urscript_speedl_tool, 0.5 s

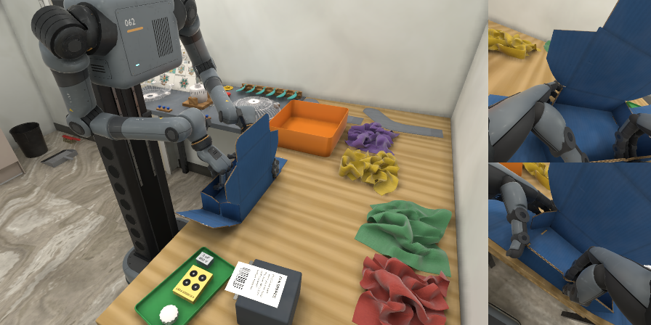R -108 591 780, -15 99 7, 86 17 -47, 0, tips 16 38 123, 24 52 123, 6 52 124, -13 52 120. L -3 587 846, -41 54 -73, -91 -20 37, 96, tips 20 37 106, 32 -128 107, 6 -130 108, -20 -130 104. Base. Camera 639, -2 55 83, 100 4 0

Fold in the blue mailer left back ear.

speedl(in_tool([0.000, 0.000, 0.000, 0.00, 0.00, 0.00]), a=5) # right
rq_move(255) # right
set_thumb([0.000, 0.000, 0.000]) # right
set_index([0.000, 0.000, 0.000]) # right
set_middle([0.000, 0.000, 0.000]) # right
set_ring([0.000, 0.000, 0.000]) # right
speedl(in_tool([0.004, -0.003, -0.006, 0.00, 0.01, -0.01]), a=5) # left
rq_move(0) # left
set_thumb([-0.003, 0.000, -0.001]) # left
set_index([0.002, -0.006, -0.001]) # left
set_middle([0.000, 0.000, 0.000]) # left
set_ring([-0.001, -0.003, -0.002]) # left
set_base([0.000, 0.000, 0.000])
